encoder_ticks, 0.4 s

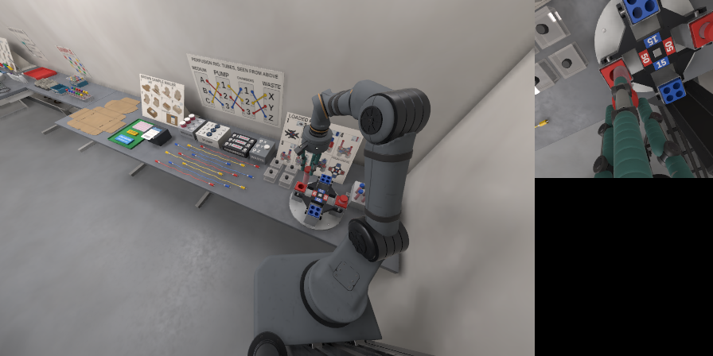R joints 49 -62 23 100 -19 67 7, 513 -38 1042, 0 -2 -100, -20 -98 1, 33. Torso joints 806. Base. Camera 15 166 1633, 61 -3 -79, -5 -100 0
2603,1339,2310,3184,1827,2813,2133,33,806,0,0,2048

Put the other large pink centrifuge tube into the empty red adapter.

2591,1333,2310,3184,1833,2812,2149,29,806,0,0,2048
